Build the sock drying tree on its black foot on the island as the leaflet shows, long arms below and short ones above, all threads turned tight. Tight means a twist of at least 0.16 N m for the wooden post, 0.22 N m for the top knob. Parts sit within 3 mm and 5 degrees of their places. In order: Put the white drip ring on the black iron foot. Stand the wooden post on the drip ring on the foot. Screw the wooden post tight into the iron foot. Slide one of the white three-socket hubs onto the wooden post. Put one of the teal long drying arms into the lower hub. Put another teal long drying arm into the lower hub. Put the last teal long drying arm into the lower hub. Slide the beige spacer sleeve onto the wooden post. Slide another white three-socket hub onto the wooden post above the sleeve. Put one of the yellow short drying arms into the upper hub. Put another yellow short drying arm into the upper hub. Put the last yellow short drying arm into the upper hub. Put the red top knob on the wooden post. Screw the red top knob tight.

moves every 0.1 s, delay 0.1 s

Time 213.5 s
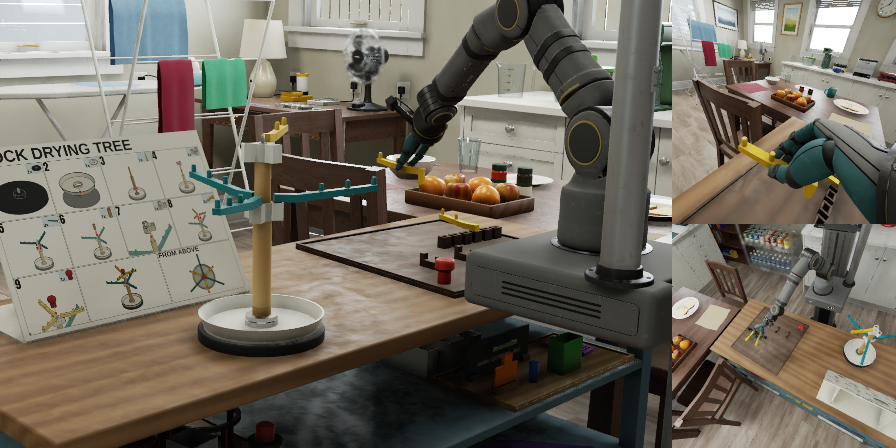C513 R534579759449580532548496587007t513530604i518549605m504550605e579501664

R452474455502492501500
R453473454502492501500
R454473454502493501500
R456473453502493500500
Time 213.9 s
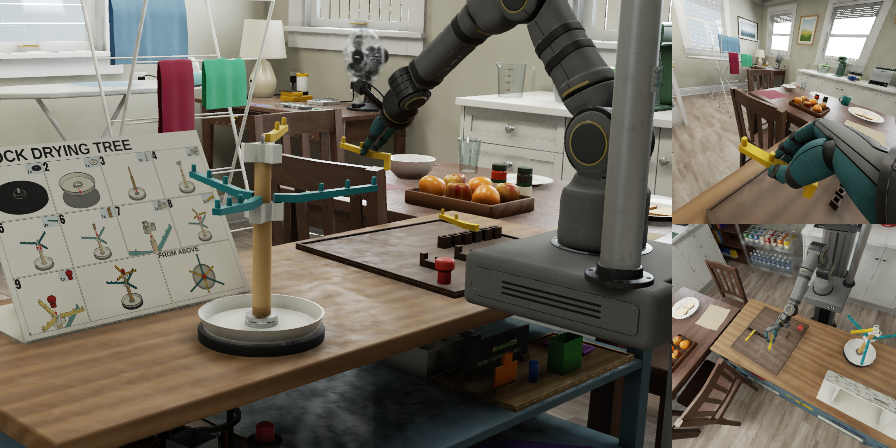C513 R516569742445579528539494592007t513530604i518549605m504550605e578495655

R458473452502493500500
R459473451502493500500
R460473450502493500500
R461473448502493500500
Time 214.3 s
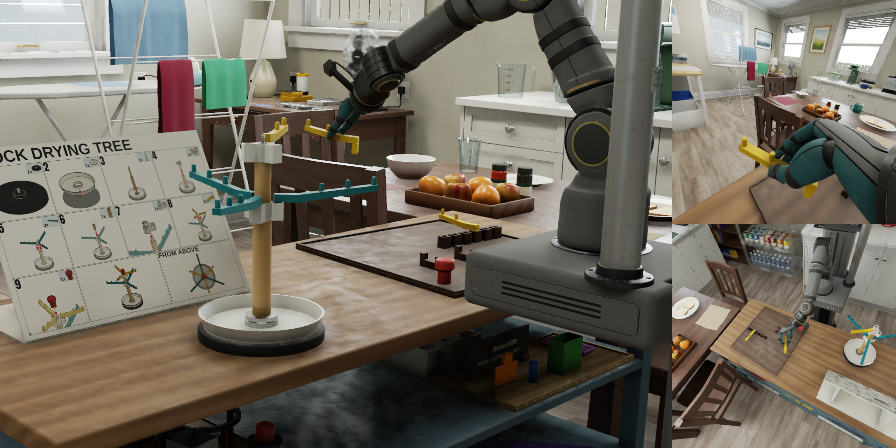C513 R500558723443578526530491595007t513530604i518549605m504550605e579491647

R462474447501492500500
R463475446501492500500
R465476445501492500500
R466477443501491500500
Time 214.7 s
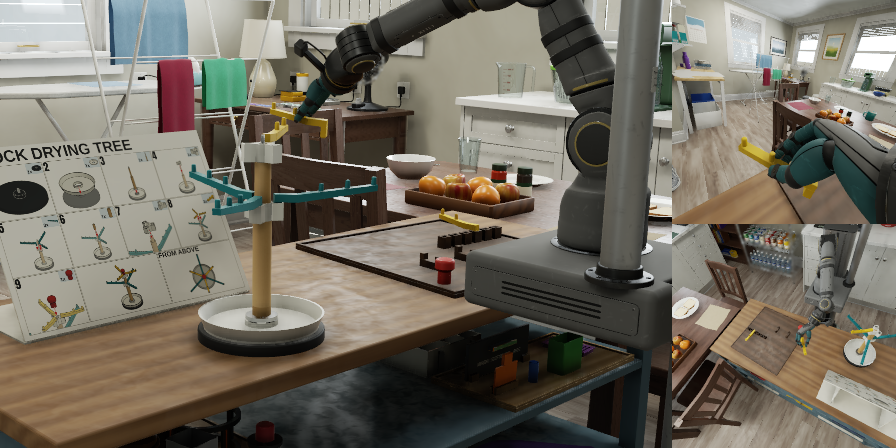C513 R485549702441578522521489597007t513530604i518549605m504550605e579489641

R468479442500491500500
R469480441500490499500
R471482440499490499500
R473484438499489499500
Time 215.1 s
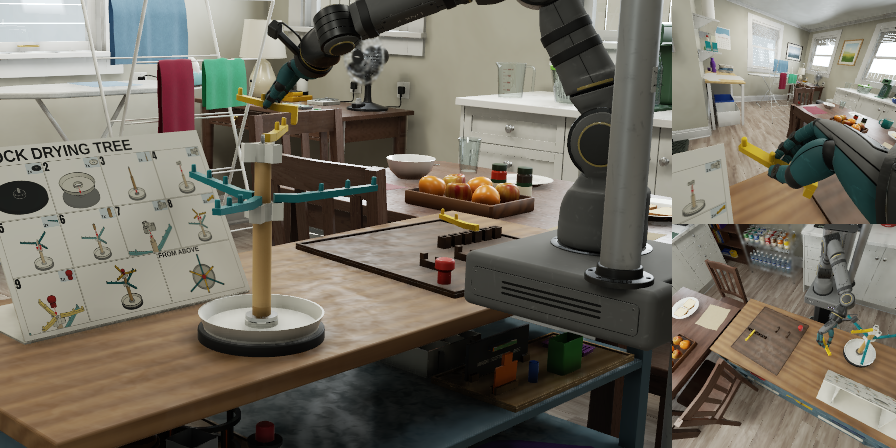C513 R473541680439578515509488599007t513530604i518549605m504550605e577489637

R476487437498489499500
R478490436498489499500
R481493434497489498500
R484495433497488498500
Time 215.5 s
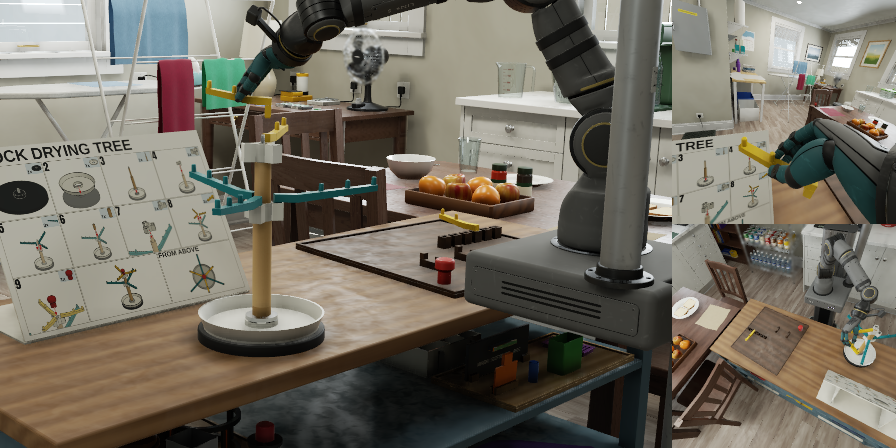C513 R464536655439579505495490599007t513530604i518549605m504550605e574490633

R488498433496488498500
R492501433495488498500
R497504435495489498500
R501505439495489498500e496502486
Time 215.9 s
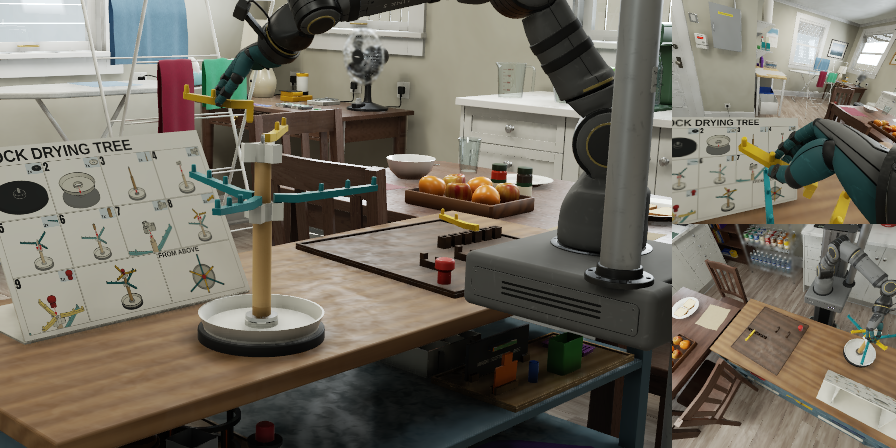C513 R460536629442581492480496598007t513530604i518549605m504550605e570492629

R503505449495491498500
R504505461495493499500
R503503478497496499500
R502501492
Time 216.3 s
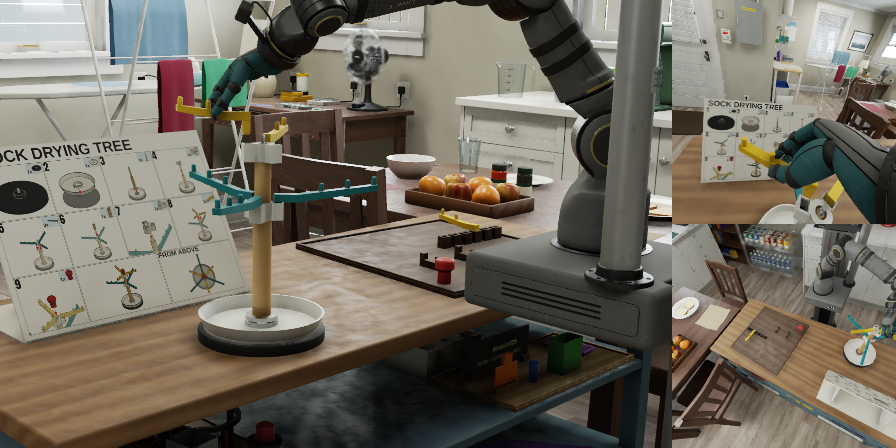C513 R461538610445581481469502595007t513530604i518549605m504550605e569492625

hold
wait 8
R501499502
hold
hold
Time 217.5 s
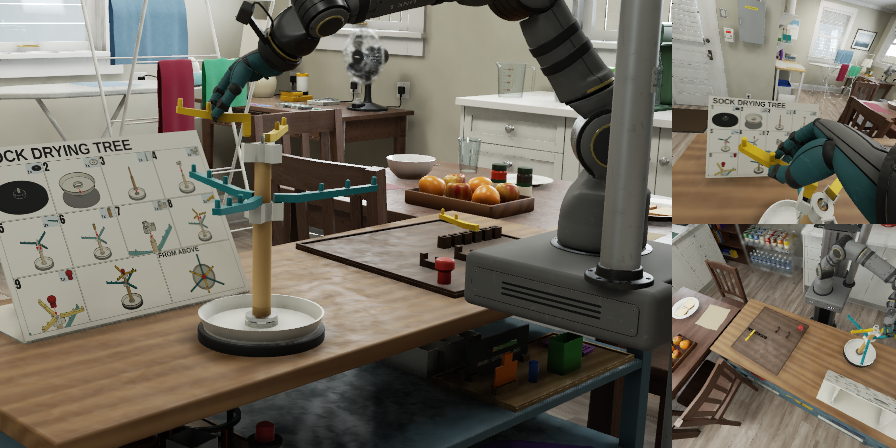C513 R461538609446582480468502595007t513530604i518549605m504550605e569492625

hold
R501502502499500500500
R502505503498500500500
R502508503
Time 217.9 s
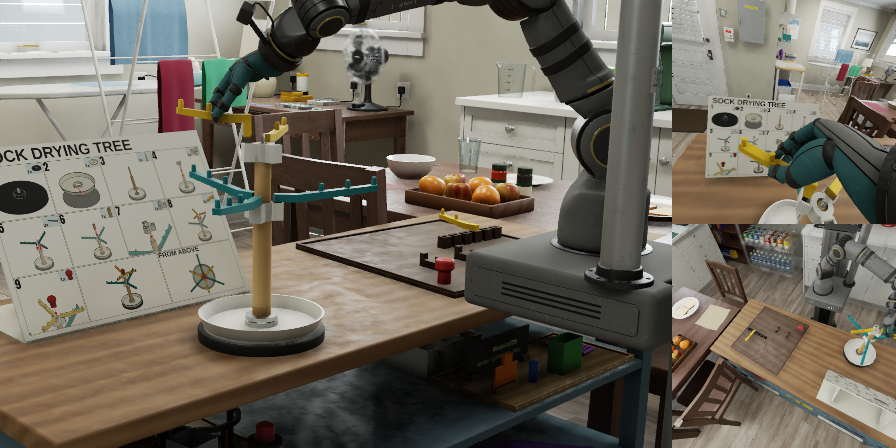C513 R462539609446581480468503595007t513530604i518549605m504550605e569492625

R501509503498500501500
R501509502
R501508502499500502500
R502508501499500502500
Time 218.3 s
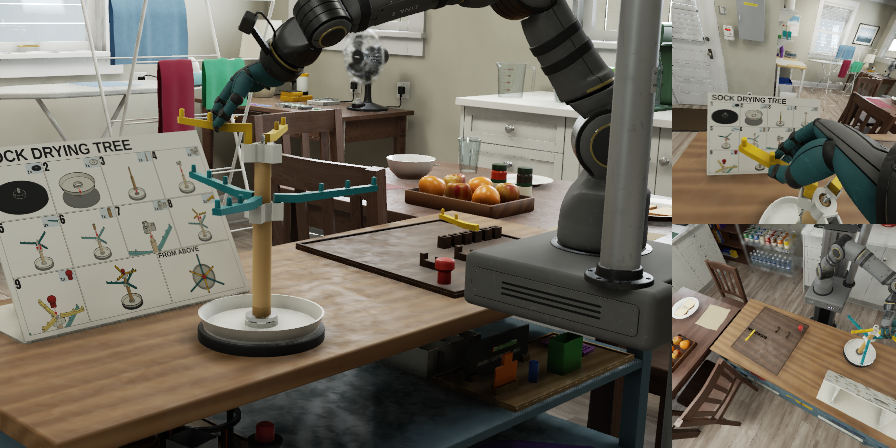C513 R462543609445581478468504595007t513530604i518549605m504550605e570492625

R502508501499500503500
R502507502
R501505501
R500503501499500501500
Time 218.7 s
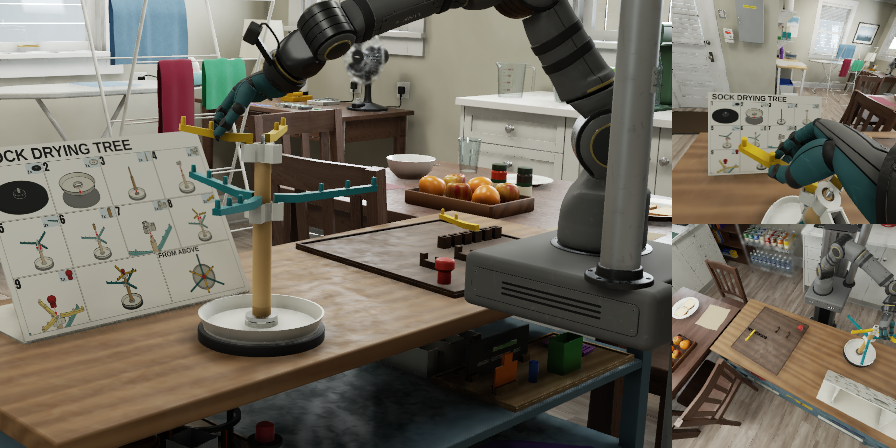C513 R462545609443579477468504595007t513530604i518549605m504550605e570492625

R500501501
hold
hold
hold
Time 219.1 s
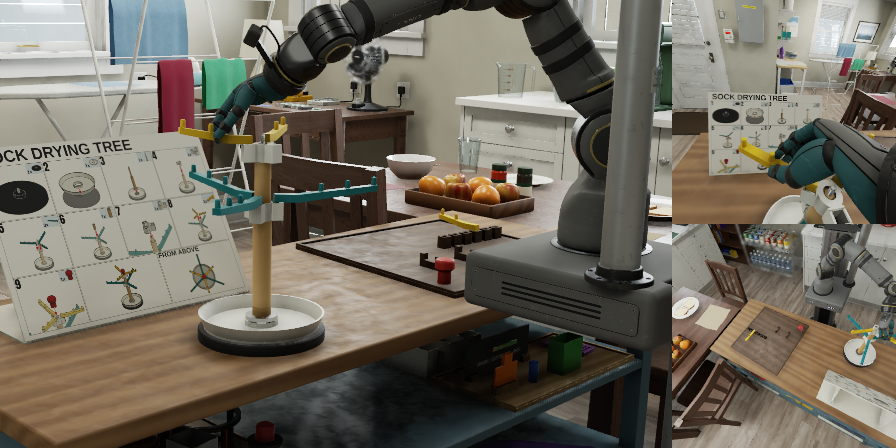C513 R462546609442578477468505595007t513530604i518549605m504550605e570492625

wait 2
Rt501508497i499495498m500497499
R501499501500500501500t500499500i500499500m500499500
Ri500501500m500501500
R501498501t500499500i500502500m500502500
R501493503500501499500t500499500i500503500m500503500
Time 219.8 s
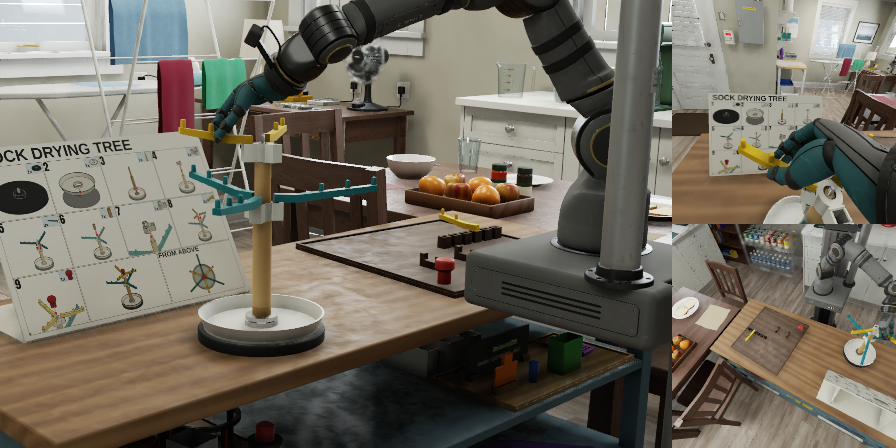C513 R462546609441578477468504595010t513528605i518550605m504551605e571491625

R501487505t500498500i500503500m500503500
R503480513500503499500t500493500i500506500m500506500
R506476522501506499500
R511476536501510498500
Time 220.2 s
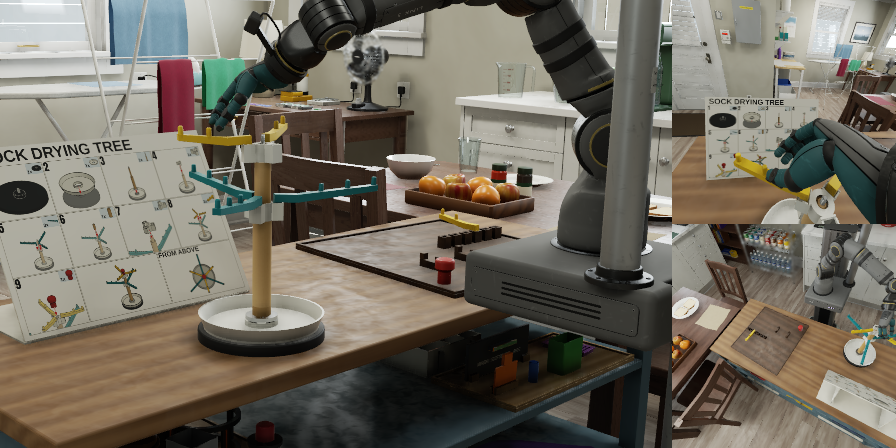C513 R463541612442578479471504595019t513524605i518555605m504556605e572491626

R515479549501514497500
R519483559501515497500
R521486564501515497500
R523490566501514497500
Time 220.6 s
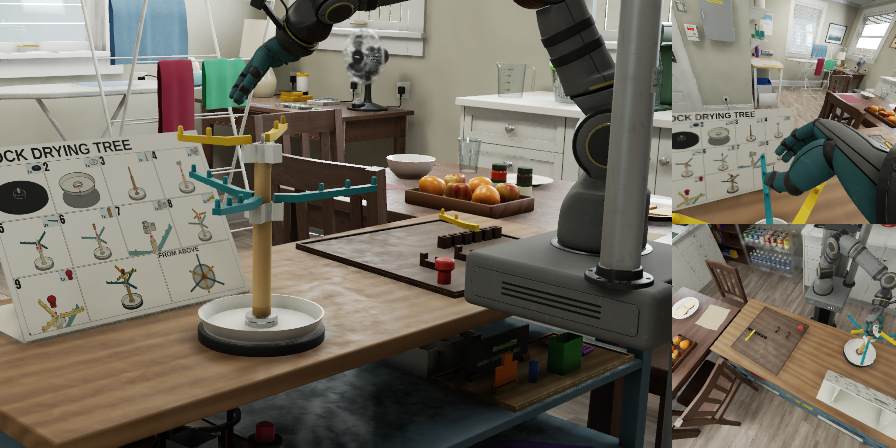C513 R468533631442581490487504599025t513521605i518558605m504558605e576488628

R525493567500513497500
R527496567500512498500
R529498567500512498500
R530501566501511498500
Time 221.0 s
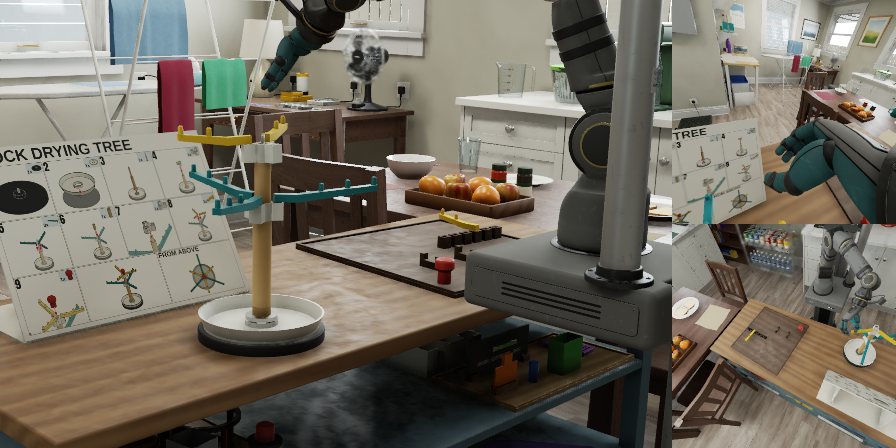C513 R478531656443582499504504600025t513521605i518558605m504558605e583486630

R530503565501511498500
R532506563500511498500
R533508563500511499500
R534511562500511499500
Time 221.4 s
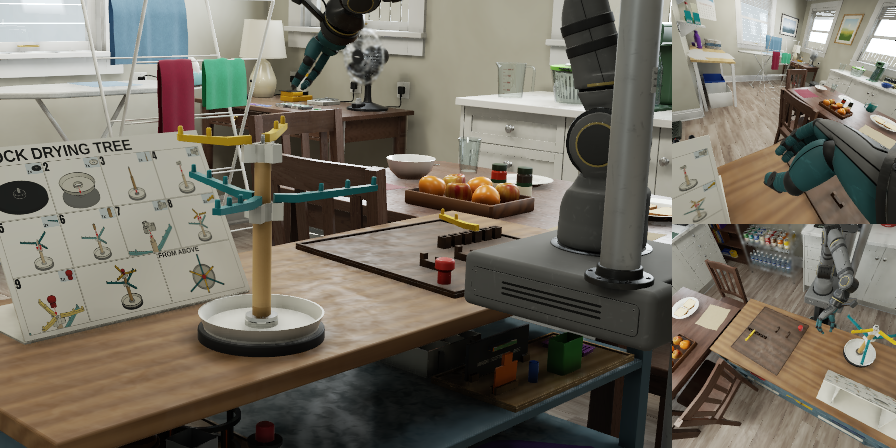C513 R489533680446584508518503598025t513521605i518558605m504558605e588485632

R535513561500512498500
R536515560500513498500
R537518559500513498500
R538521557500514498500
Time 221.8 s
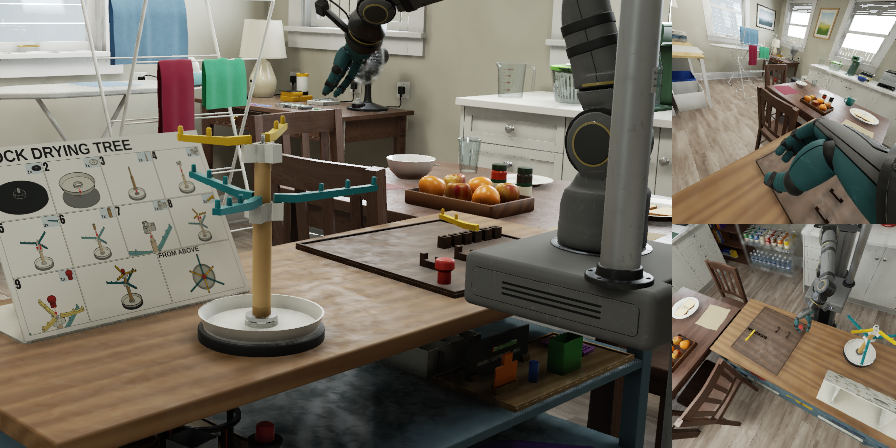C513 R502538704449585516534503594025t513521605i518558605m504558605e589485636

R538524555500514498500
R538526553500514499500
R539529552500514499500
R540532550500513499500
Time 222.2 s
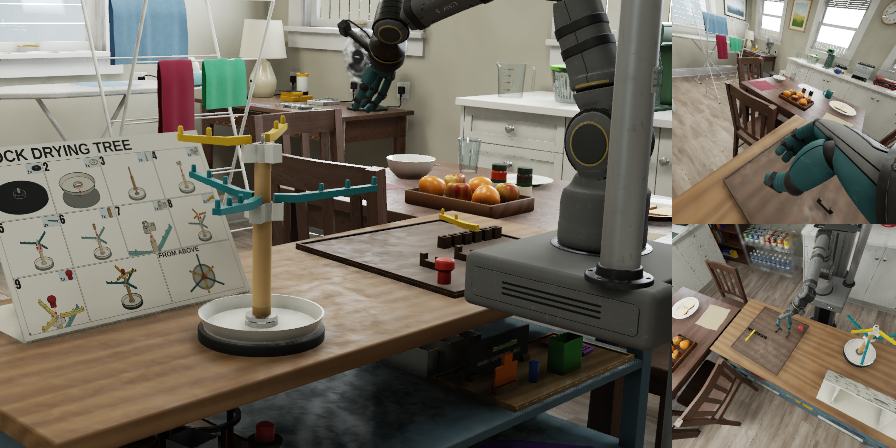C513 R517547724454586524550502587025t513521605i518558605m504558605e587487642

R540535548501513499500
R540537545501512499500
R540539543501511500500e489514523
R541541542500509500500e489516524
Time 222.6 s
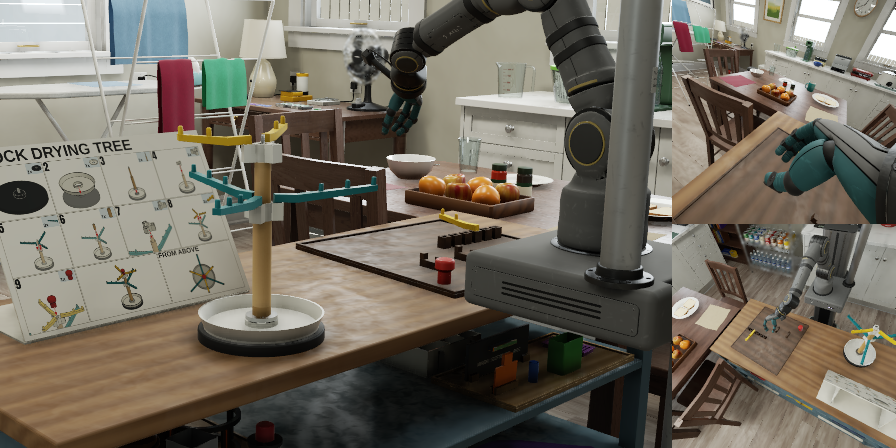C513 R532561743460586531563501577025t513521605i518558605m504558605e584491650

R540543541501508500500
R540544540501507500500
R540546538501506501500
R540547537502505501500
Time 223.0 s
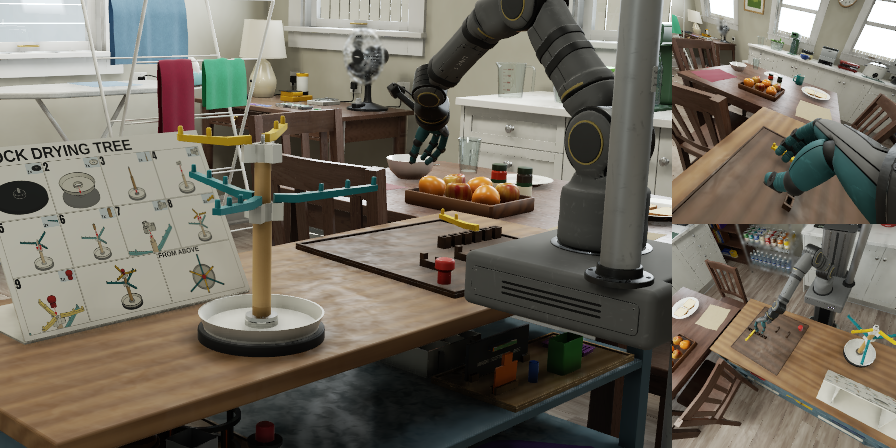C513 R547577758463586536571501570025t513521605i518558605m504558605e580498660

R540547536502504501500
R539547535502503501500
R536544533502502501500
R530537527502501501500
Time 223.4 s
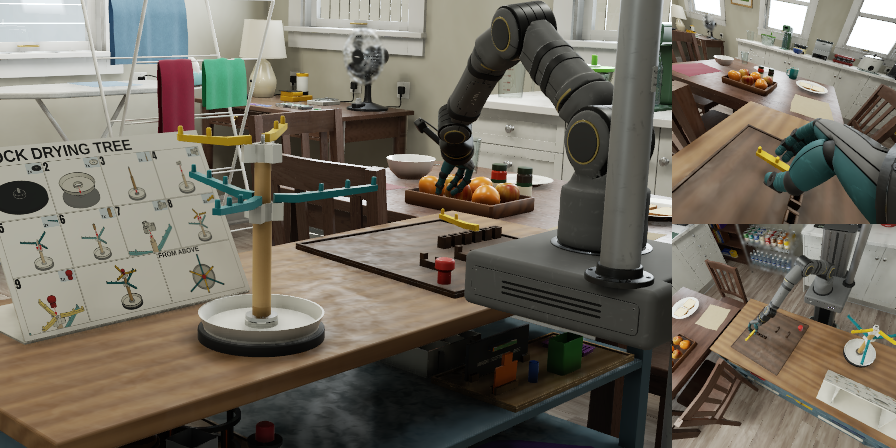C513 R562595772464585539575501567025t513521605i518558605m504558605e579509672

R523528521502501501500
R513516512
hold
hold
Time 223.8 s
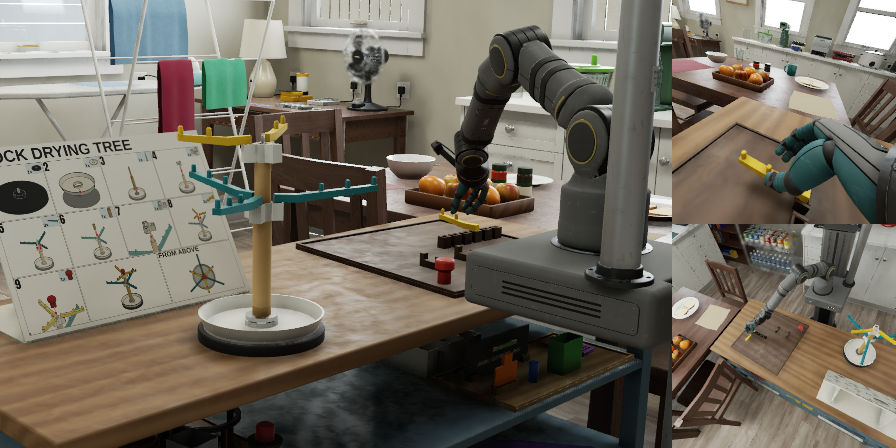C513 R570605779464584541575501566025t513521605i518558605m504558605e579520679

hold
hold
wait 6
R500504499t500503500i500499500m499499500
R500507499t501508498i500496499m500498499
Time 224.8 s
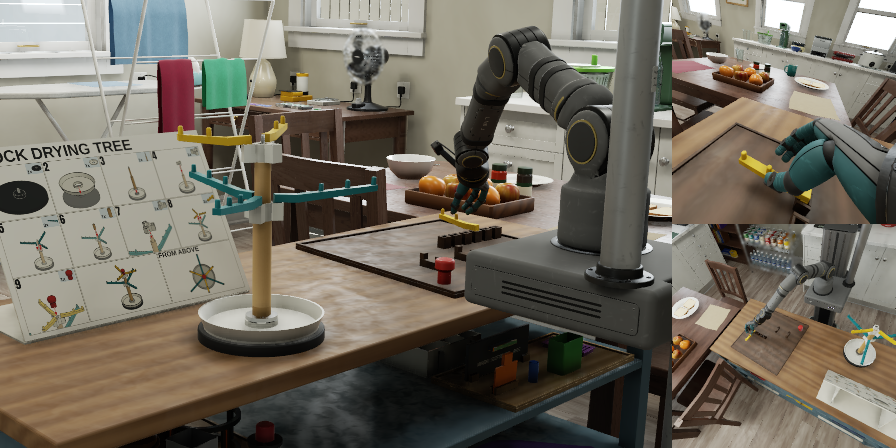C513 R569605779464584541575500566025t513521605i518558605m504558605e579520679

R499511499t500503500i500499500m500499500
R500512500500501500500t500507498i500496499m500498499
R500512500t501510497i499494498m500496499
R500511500t500497501i500500501m500499501
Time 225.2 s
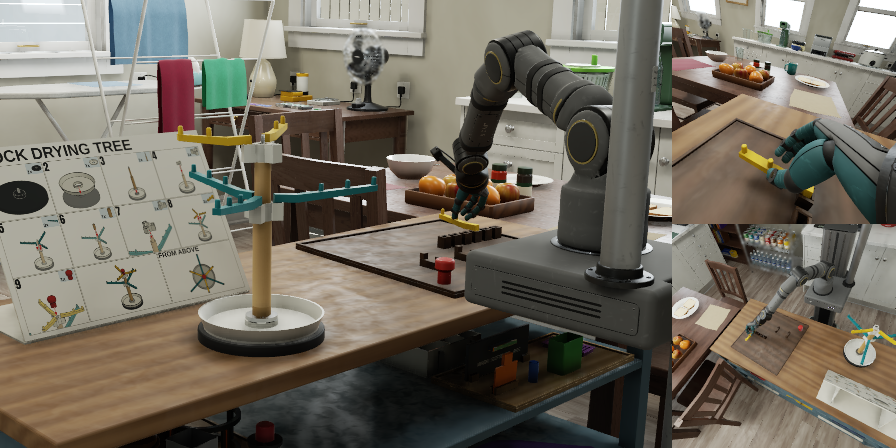C513 R569609779464584541575500566017t513526604i518555605m504556605e577523679

Rm500501501
Rt499491502i500504501
Rt499496501
Rt500499500
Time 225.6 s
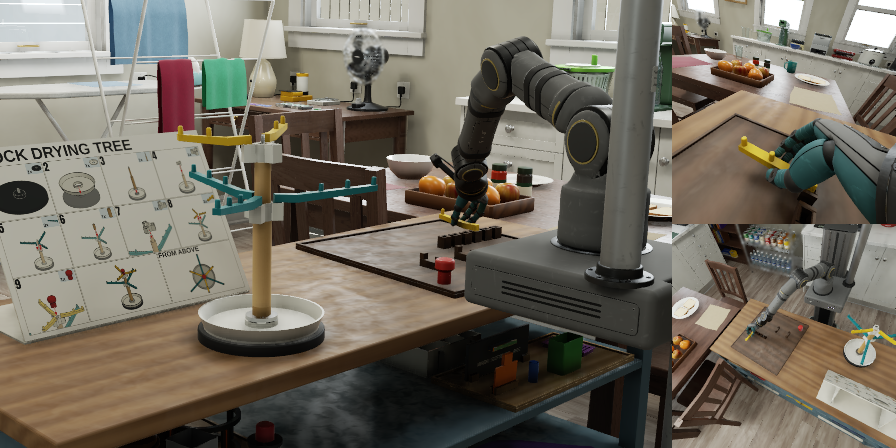C513 R569612779464584541576500565019t513524605i518555605m504556605e576525680

hold
R500500500t500505500i500498500m500497500
Rt500506500i500496500m500495500
Rt500506500i500496500m500495500
Rt500506500i500496500m500495500
